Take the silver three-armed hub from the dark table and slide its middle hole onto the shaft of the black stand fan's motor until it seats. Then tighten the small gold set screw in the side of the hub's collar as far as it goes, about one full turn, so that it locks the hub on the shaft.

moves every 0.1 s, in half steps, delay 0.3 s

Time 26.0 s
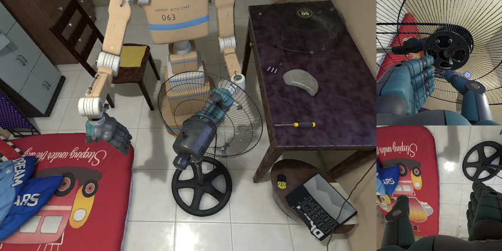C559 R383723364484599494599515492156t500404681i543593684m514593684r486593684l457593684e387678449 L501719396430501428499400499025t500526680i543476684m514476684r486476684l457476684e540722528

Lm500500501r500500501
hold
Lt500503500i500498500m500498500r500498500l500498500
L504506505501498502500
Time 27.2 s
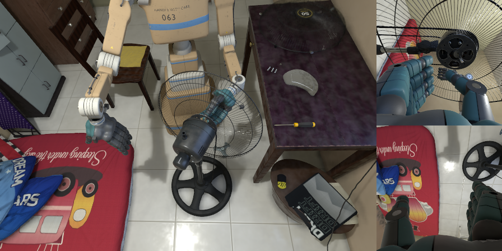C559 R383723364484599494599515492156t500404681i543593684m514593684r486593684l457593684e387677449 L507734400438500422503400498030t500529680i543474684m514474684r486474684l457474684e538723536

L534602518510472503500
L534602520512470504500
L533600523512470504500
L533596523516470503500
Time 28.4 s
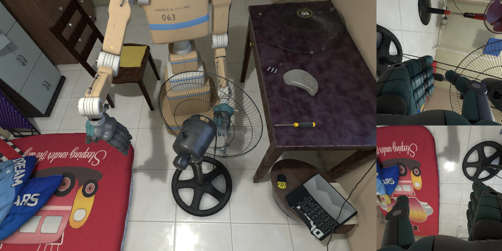C559 R383723364484599494599515492156t500404681i543593684m514593684r486593684l457593684e387677449 L529797411494527404517406472030t500529680i543474684m514474684r486474684l457474684e527724538

L517530518535484498500
L517522519535484498500
L520516521536486500500
L517516524537488502500
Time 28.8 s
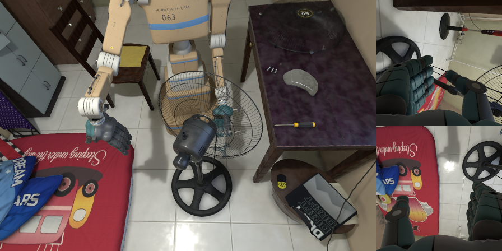C559 R383723364484599494599515492156t500404681i543593684m514593684r486593684l457593684e387677449 L533808415507551414521415451030t500529680i543474684m514474684r486474684l457474684e524723538

L513514525537488504500
L510512528537490504500
L506510530536492507500
L503510533537494510500
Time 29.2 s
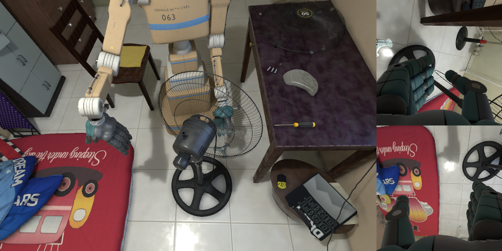C559 R383723364484599494599515492156t500404681i543593684m514593684r486593684l457593684e387677449 L537813420514572432527432432030t500529680i543474684m514474684r486474684l457474684e523723537

L501508534538496512500
L502506537536496513500
L503504539536496513500
L503500539534496514500
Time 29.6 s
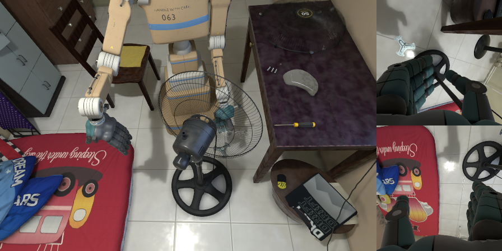C559 R383723364484599494599515492156t500404681i543593684m514593684r486593684l457593684e387677449 L537816427512589456535455418030t500529680i543474684m514474684r486474684l457474684e525723532

L505496539534498514500
L506494536530498513500
L506492530523498511500
L505494520516498509500
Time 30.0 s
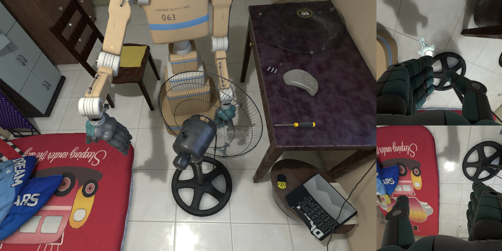C559 R383723364484599494599515492156t500404681i543593684m514593684r486593684l457593684e387677449 L537818435503598481540481410030t500529680i543474684m514474684r486474684l457474684e530722526

L505496513510498505500
L503496508505500502500
L501496504503500501500
hold
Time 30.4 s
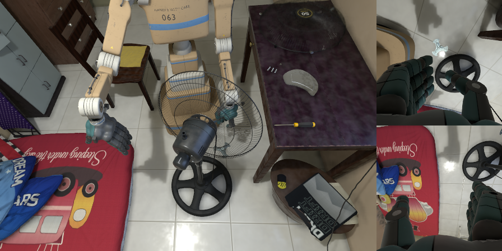C559 R383723364484599494599515492156t500404681i543593684m514593684r486593684l457593684e387677449 L538817441496600496542498409030t500529680i543474684m514474684r486474684l457474684e534722522

hold
hold
R501500504 L501502502
R501508504e506506494 L501510502e501508489
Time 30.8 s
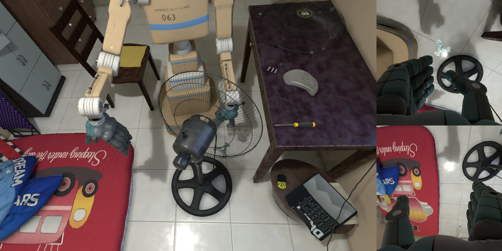C559 R383723364484599494599515492156t500404681i543593684m514593684r486593684l457593684e387677449 L538817442495600498542500409030t500529680i543474684m514474684r486474684l457474684e535721522

R501518504e506516492 L501518502e501520491
R501524504e506526492 L499526504e502530493
R501530504e506532492 L501532502e502536493
R501538504e506538492 L501540502e501540491
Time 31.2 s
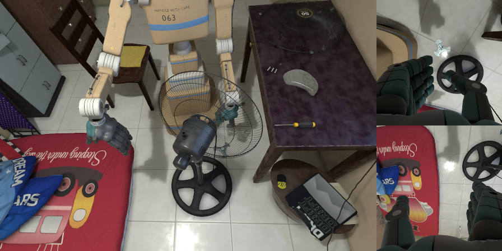C559 R383726364484599494599515492156t500404681i543593684m514593684r486593684l457593684e387680449 L538819442495600498542500409030t500529680i543474684m514474684r486474684l457474684e535724521

R501546504e506542492 L501544502500500500500e502540489
R501546502500500500500e506542492 L501546502e502540487
R501542504e506542492 L501544502e502540489
R503536503e504540492 L501538502e501540491
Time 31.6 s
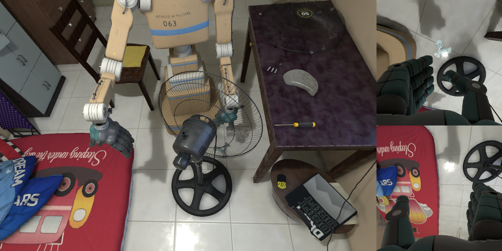C559 R383734364484599494598516492156t500404681i543593684m514593684r486593684l457593684e387687449 L538827442495600498542500409030t500529680i543474684m514474684r486474684l457474684e535730521

R503532503e503538490 L501532502e502540493
R501536504e503538490 L501536502e502540493
R501534502e503538490 L501536502e502540493
R501536502e503540490 L500536500e501540491
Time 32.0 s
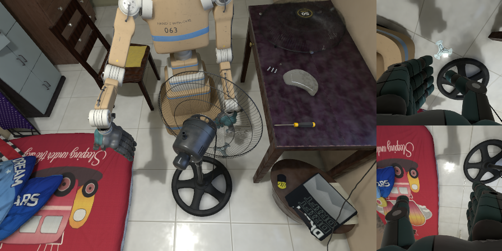C559 R383745364484599494598516492156t500404681i543593684m514593684r486593684l457593684e386700448 L538838442495600498542500409030t500529680i543474684m514474684r486474684l457474684e535741521

R501536504e503540490 L501536502e502542493
R501536504e501542491 L501536502e502542493
R499536503e503542490 L501538502500500500500e501542491
R501538502e503542490 L501538502e501542491
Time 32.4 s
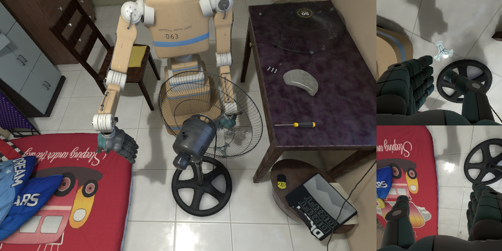C559 R383754364484599494599515493156t500404681i543593684m514593684r486593684l457593684e385709448 L538847442495600498542500409030t500529680i543474684m514474684r486474684l457474684e535750521

R501536502e503542490 L501538502e502542493
R501534504e502542489 L501536502e502542493
R501534504e502540489 L501536502e502542493
R501536502e503542490 L500538500e504540492
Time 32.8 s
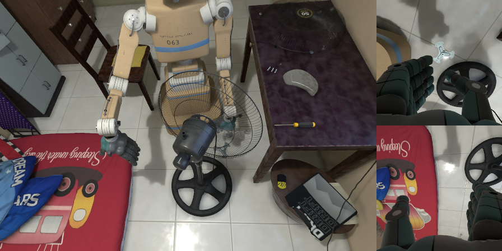C559 R383763364484599494598516492156t500404681i543593684m514593684r486593684l457593684e384720447 L538856442495600499542501409030t500529680i543474684m514474684r486474684l457474684e535759521

R501536502e503542490 L501538502e504542492
R501534502e501542489 L501536502e502542495
R501534502500500500500e501542489 L499536503e502542493
R501536504e501542489 L501536502e502542493
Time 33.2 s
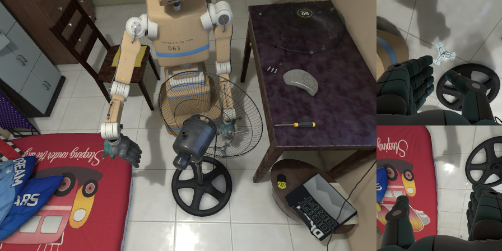C559 R383771364484599494598516493156t500404681i543593684m514593684r486593684l457593684e382730447 L538864442495600499542501409030t500529680i543474684m514474684r486474684l457474684e535769522

R501536504e501544491 L500536500e504542492
R501534502e501544489 L500536500e504542492
R501536502e501544489 L500538500e504542492
R501534502e501542489 L500536500e504542492
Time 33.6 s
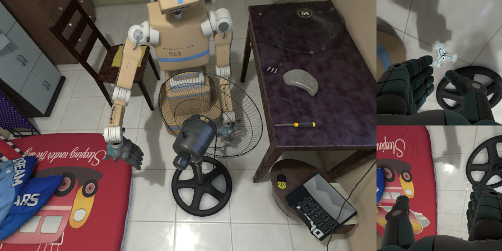C559 R383780364484599494598516493156t500404681i543593684m514593684r486593684l457593684e381739446 L538873443495600499542501409030t500529680i543474684m514474684r486474684l457474684e535778522

R501534502e499542490 L500534500e504542494
R501532502e499542490 L500534500e504542494
R501534502e499544490 L502536499e504542492
R501532502e499544490 L502536499e504542494
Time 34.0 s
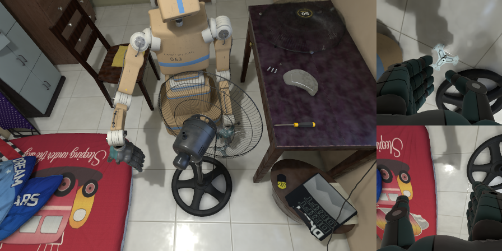C559 R383788364484599494599516493156t500404681i543593684m514593684r486593684l457593684e379749445 L538881443495600499542501409030t500529680i543474684m514474684r486474684l457474684e536787522

R501528502e496542489 L499530498e502544495
R501520502e495538487 L499522498e501542497
R501510502e499524490 L499514498e503528497
R501502502e504512492 L501506497e502512495
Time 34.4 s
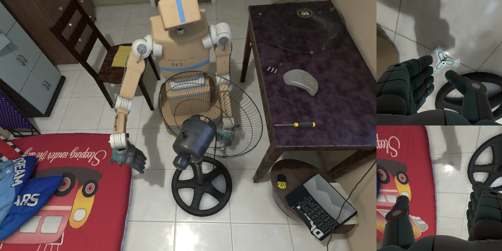C559 R383796364484599494598516493156t500404681i543593684m514593684r486593684l457593684e377759444 L538889442495600499542501409030t500529680i543474684m514474684r486474684l457474684e536796522

R502496499 L501500497498500501500
hold
hold
hold
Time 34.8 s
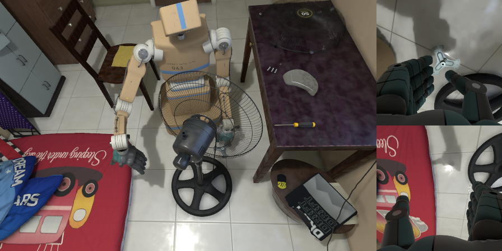C559 R383798364484599494598516493156t500404681i543593684m514593684r486593684l457593684e375762443 L538891441495600498542500409030t500529680i543474684m514474684r486474684l457474684e536800523

hold
R501498504498500501500 L497506499
L494518496
L491534492
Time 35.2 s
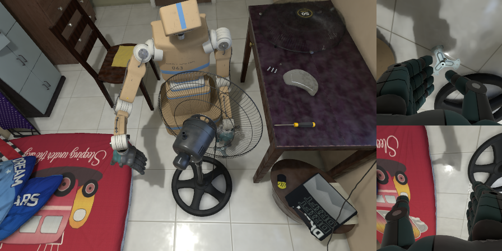C559 R383798364484599494599516493156t500404681i543593684m514593684r486593684l457593684e376762443 L538891442495600498542500409030t500529680i543474684m514474684r486474684l457474684e537800523

L490548489500498500500
L489554487
L490554489
L492544494
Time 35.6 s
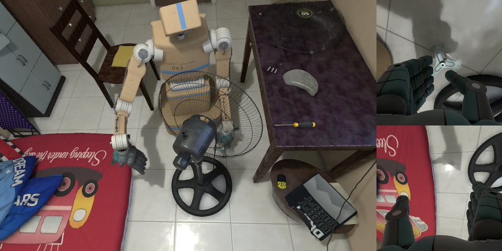C559 R383798364484598493598516492156t500404681i543593684m514593684r486593684l457593684e375763443 L536899440495600498543501410030t500529680i543474684m514474684r486474684l457474684e536800518

L495534498
L499522498
L501510502
L501502502
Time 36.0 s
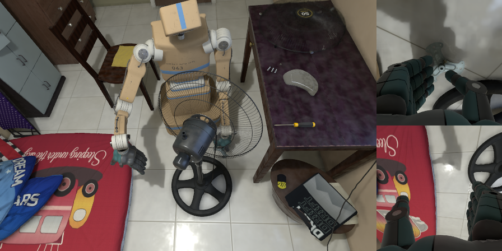C559 R383798364484598493598516492156t500404681i543593684m514593684r486593684l457593684e375763443 L534910438495600498543501410030t500529680i543474684m514474684r486474684l457474684e535799510

hold
hold
L500496500
hold
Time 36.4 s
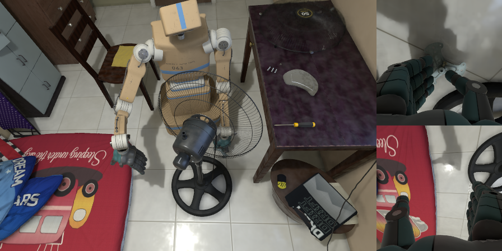C559 R383798364484598493598516492156t500404681i543593684m514593684r486593684l457593684e375763443 L535912438495600498543500410030t500529680i543474684m514474684r486474684l457474684e536799509

L500502500
L500506500
L503508501
L503508501
L500508500
L500508500
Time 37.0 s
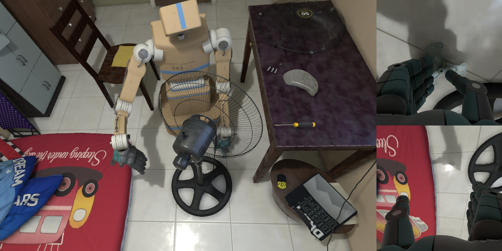C559 R383798364484598493598516492156t500404681i543593684m514593684r486593684l457593684e375763443 L534913438495600498543500410030t500529680i543474684m514474684r486474684l457474684e536799507

L500508500
L501508502
L499504503
L501504502
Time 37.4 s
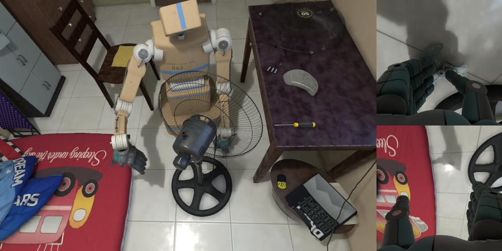C559 R383798364484598493598516492156t500404681i543593684m514593684r486593684l457593684e375763443 L535915437495600498543500410030t500529680i543474684m514474684r486474684l457474684e536798505

L501496502
hold
hold
hold
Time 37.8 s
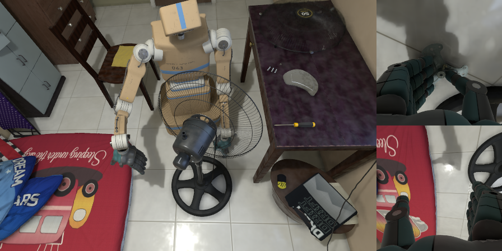C559 R383798364484598493598516492156t500404681i543593684m514593684r486593684l457593684e375763443 L535916437495600498543500410030t500529680i543473684m514473684r486473684l457473684e536798505

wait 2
L498496501t500500501
L498494501i500503500m500503500r500503500l500503500
Li500506500m500506500r500506500l500506500
Lt500500499
Li500506500m500506500r500506500l500506500
